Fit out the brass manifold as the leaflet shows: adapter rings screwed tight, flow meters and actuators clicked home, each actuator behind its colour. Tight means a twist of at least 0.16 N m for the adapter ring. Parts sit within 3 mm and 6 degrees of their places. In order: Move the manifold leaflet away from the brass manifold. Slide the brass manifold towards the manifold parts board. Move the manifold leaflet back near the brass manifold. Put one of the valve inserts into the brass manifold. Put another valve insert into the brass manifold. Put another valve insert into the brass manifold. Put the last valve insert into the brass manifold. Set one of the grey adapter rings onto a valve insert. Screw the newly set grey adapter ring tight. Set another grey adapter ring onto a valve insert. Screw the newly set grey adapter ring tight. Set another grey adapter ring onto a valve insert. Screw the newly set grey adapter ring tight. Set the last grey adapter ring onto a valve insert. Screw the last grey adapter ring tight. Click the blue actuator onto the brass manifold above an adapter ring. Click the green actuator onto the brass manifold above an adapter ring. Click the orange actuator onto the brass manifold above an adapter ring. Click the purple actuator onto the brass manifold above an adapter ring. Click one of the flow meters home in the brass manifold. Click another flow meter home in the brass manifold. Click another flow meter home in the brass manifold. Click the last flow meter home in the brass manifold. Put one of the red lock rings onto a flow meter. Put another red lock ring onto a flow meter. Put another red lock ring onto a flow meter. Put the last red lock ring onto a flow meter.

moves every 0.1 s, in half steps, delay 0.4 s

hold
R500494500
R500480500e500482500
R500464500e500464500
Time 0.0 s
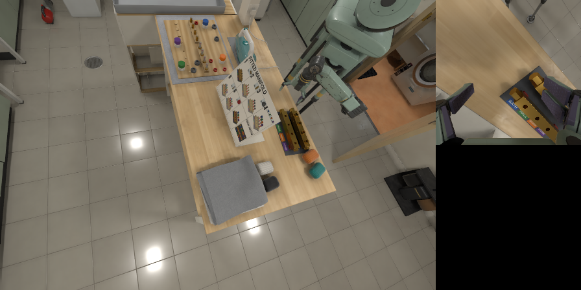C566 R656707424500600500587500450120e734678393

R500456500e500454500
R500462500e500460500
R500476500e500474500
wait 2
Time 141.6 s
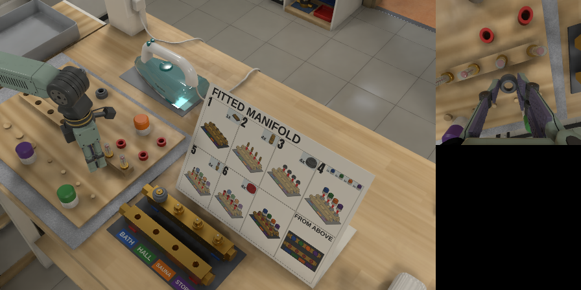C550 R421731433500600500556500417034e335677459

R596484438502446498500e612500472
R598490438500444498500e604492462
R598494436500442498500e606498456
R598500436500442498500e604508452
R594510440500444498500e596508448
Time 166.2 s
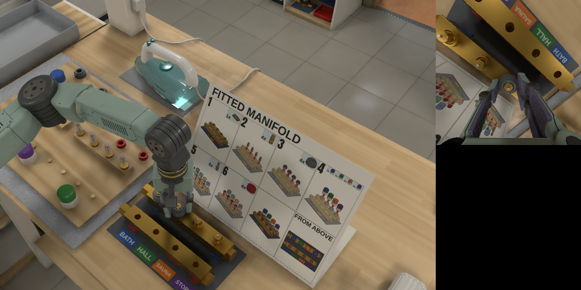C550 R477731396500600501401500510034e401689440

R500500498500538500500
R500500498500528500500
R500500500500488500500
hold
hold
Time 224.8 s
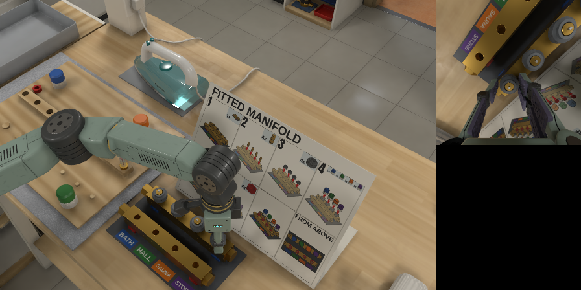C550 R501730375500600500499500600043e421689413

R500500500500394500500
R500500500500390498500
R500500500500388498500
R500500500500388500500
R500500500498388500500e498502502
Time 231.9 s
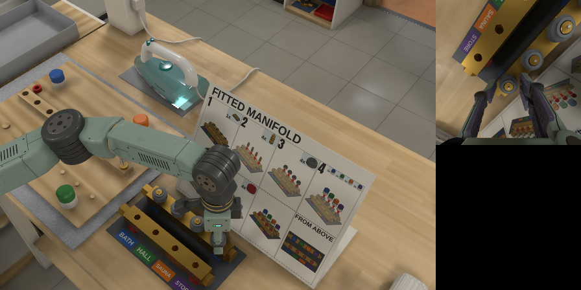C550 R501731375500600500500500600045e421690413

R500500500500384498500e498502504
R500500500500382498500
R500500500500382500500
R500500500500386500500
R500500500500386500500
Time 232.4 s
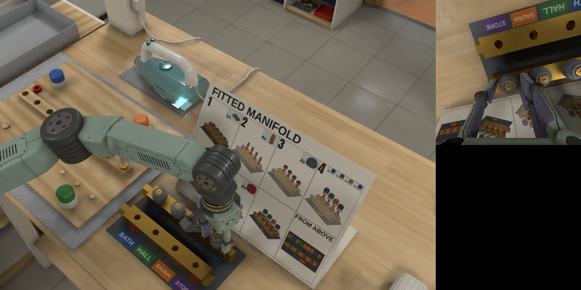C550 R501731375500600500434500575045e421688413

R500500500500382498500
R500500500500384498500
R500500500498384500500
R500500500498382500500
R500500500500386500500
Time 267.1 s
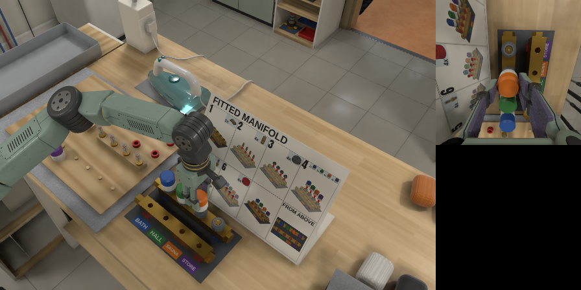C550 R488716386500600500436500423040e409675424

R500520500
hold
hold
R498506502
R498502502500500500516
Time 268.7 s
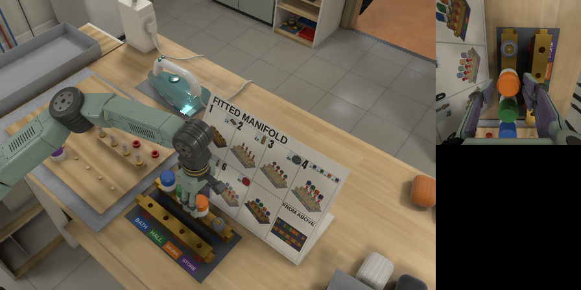C550 R488721386501600500436500423056e409677426

R424484536
R408492546
R402496548
R400500548
R398502548
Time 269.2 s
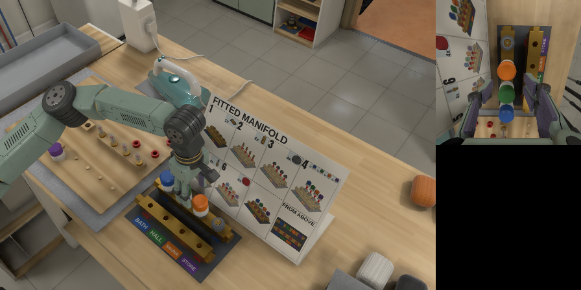C550 R483712389501600500436501424060e404672429

R398504548
R400506548
R400506548e408520544
R398508550e404524540
R400508548
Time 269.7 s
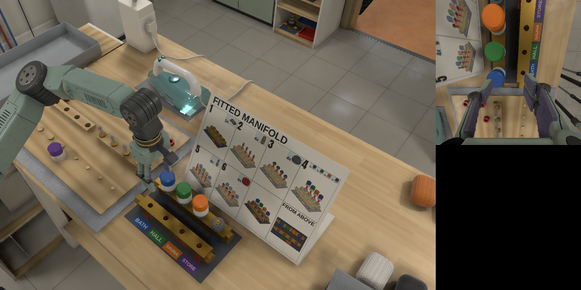C550 R458711401502600500436501423060e382670446

R400510548
R400510548
R400510550
R400512548e380506494
R398514548e374506486
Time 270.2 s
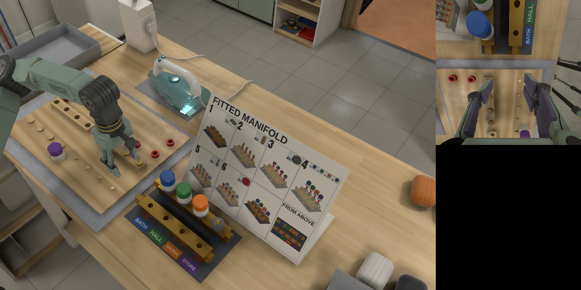C550 R433712413502600500436501423060e357675458

R398514548e372504474
R400514548e372504464
R400516548e372496448
R402518548e382504444
R406522544e394506438
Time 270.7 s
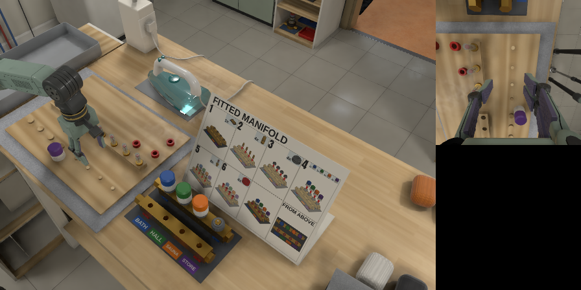C550 R407715426501600500436501423060e327679459

R412524542e406510438
R432524532e432506448
R458524520e456492458
R480516510e478486474
hold
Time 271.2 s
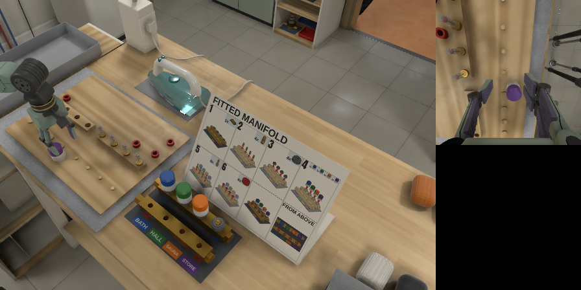C550 R382720438501600500436501423060e295681447

R500500500
hold
hold
R500500500
hold
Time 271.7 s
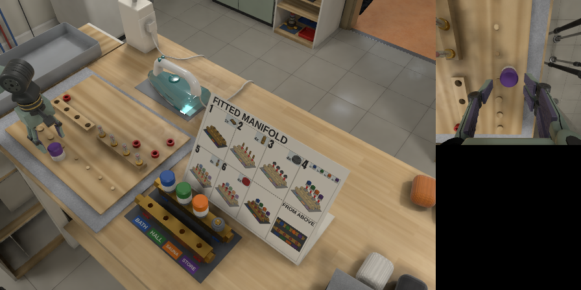C550 R372724443501600500436500423060e283681438

R500502500
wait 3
R498514498
R498530496
R498538498
R500534500
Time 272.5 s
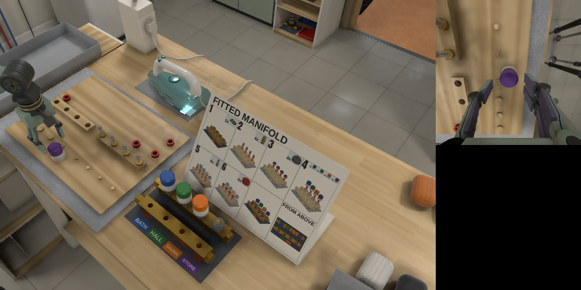C550 R372725443501600500436500423060e283681438

R500526500
R500516500
R500508500
hold
hold
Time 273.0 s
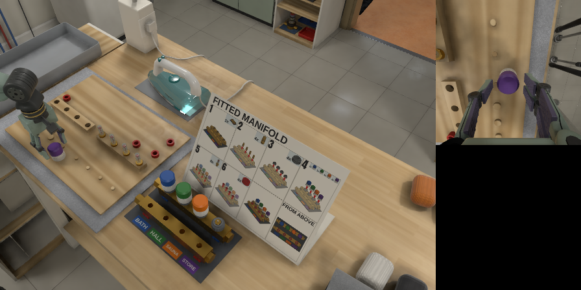C550 R372732443500600500436500423060e282684439

R500500500500500500460
R500500500500500500460
R500500500500500500460
R500500500500500500460
R500500500500500500460
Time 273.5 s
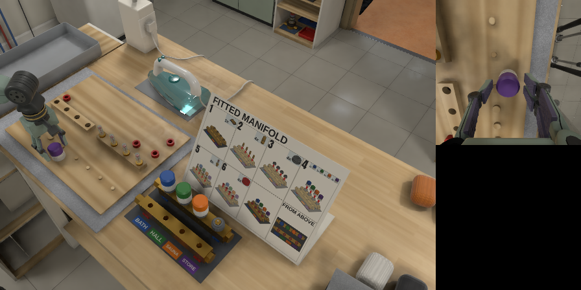C550 R372733443501600500436500423060e282685439

R500500500500500500490
R500500500500500500490
R500500500500500500490
R500496500
R502480498
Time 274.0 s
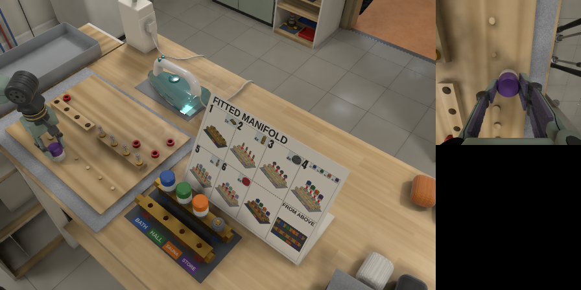C550 R372733443501600500436500423040e282685439

R508462496
R528452486
R552448474
R572448464
R584448458
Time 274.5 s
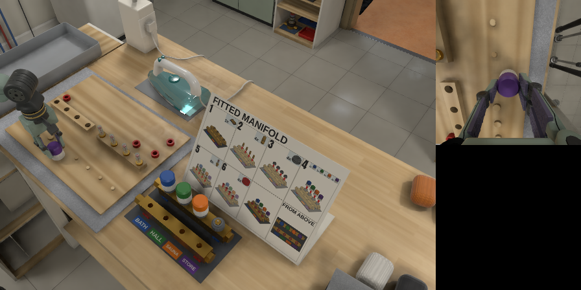C550 R372731443501600500436501423040e282684439

R590450454e602462544
R592452452e608474544
R594456452e616486544
R594456452e620482532
R592458452e622490526
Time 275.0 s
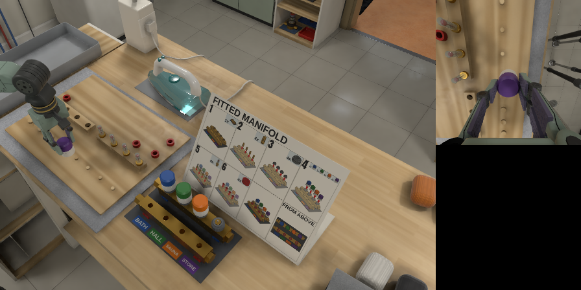C550 R388717434500600500436500423040e297672445

R594460452e622488516
R594464452e626496510
R596464452e622488496
R596466450e622492488
R596468450e618496480
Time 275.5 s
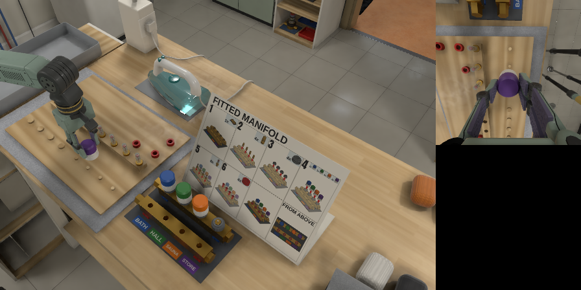C550 R412706422500600500436500423040e327667454

R598472450e612490468
R598474450e602482456
R598476450
R598478450e602496448
R602484450e608512446
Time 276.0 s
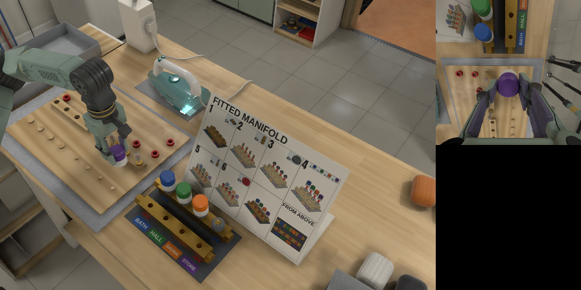C550 R437697409500600500436500423040e359665452

R600490452e600512440
R600496452
R600500450
R600512450
R600524452
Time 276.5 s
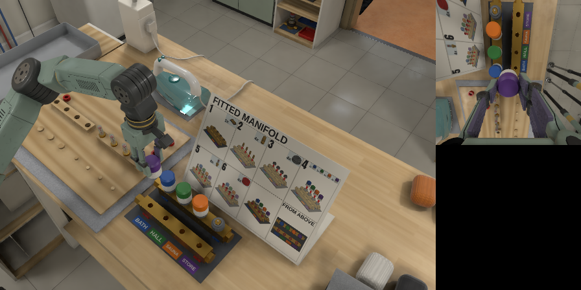C550 R462692395499600500436499423040e387663439

R594542456
R584560460
R564576470
R548588480
R528578492
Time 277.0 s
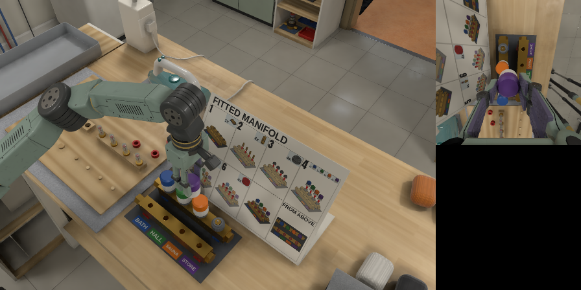C550 R487694382499600500436499423040e409666417

R512560498
R502530502
hold
hold
hold
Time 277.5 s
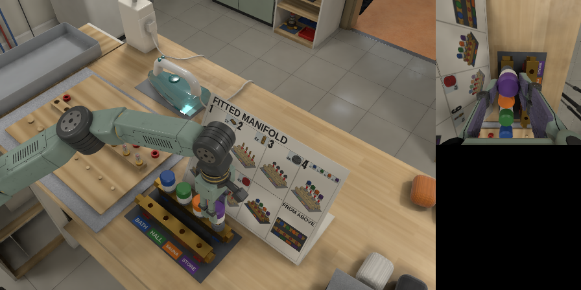C550 R500713375500600500436500423040e419676407

R500512504
R500522506
R500528506
R500526502
R500522500
R500520502
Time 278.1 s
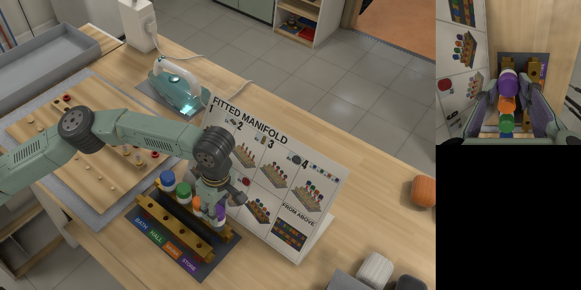C550 R500716375501600500436500423040e419677410

hold
hold
R498506502
R498502502500500502516
R498500502
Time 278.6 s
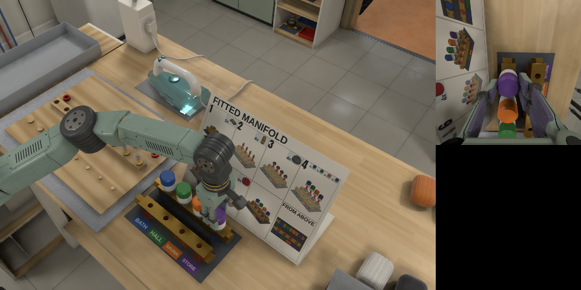C550 R500721376501600500436501423040e419680412

hold
hold
hold
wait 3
R500496500
R500478500
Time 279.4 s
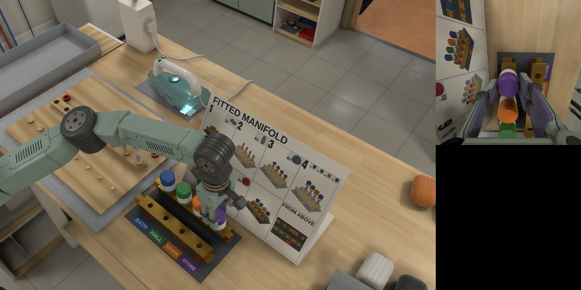C550 R500721376501600500436500423044e419680412

R498458502500500500478
R492450508
R480456518
R458470538
R436482558
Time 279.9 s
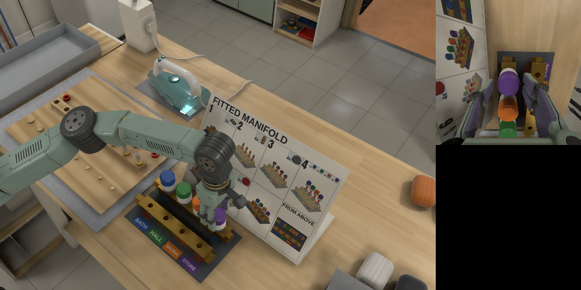C550 R500720376500600500436500423056e419679411

R422490572
R418496574
R418502574
R418504574
R418506574
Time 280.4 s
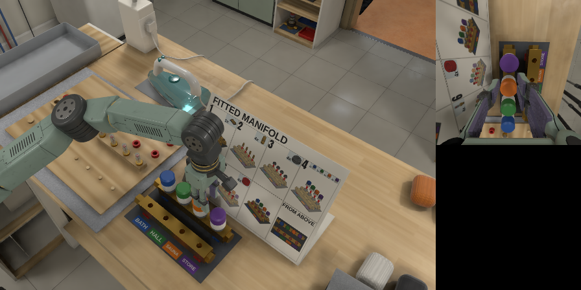C550 R492711383501600500436500423034e412674419

R418510574
R418512574
R418514574
R418516574
R420520572
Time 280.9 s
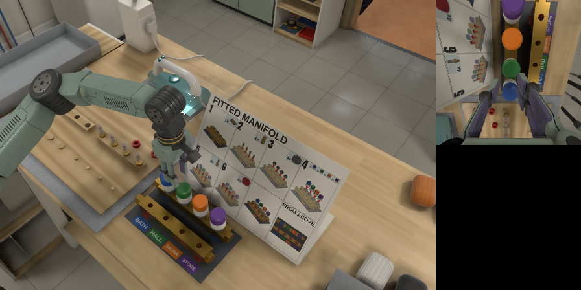C550 R472710402501600500436501423034e392672440

R422526572
R428528566
R446530548
R466528530
R486518514
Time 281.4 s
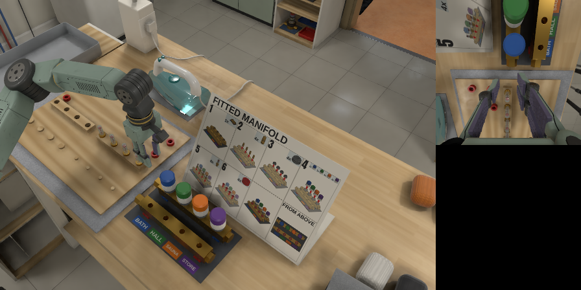C550 R451714421501600500436501423034e369676455

hold
R500500500
hold
R500504500
R500518500
